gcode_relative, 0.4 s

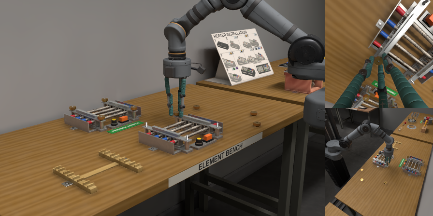R 615 195 57, 0 0 -100, -98 21 0, 31. Base. Camera -287 1232 487, 66 -70 -29, -73 -68 -1

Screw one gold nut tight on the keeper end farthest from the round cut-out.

G91 G1 X0.3 Y-0.4 Z0.1 A0.3 B0.0 C47.9 S30.7
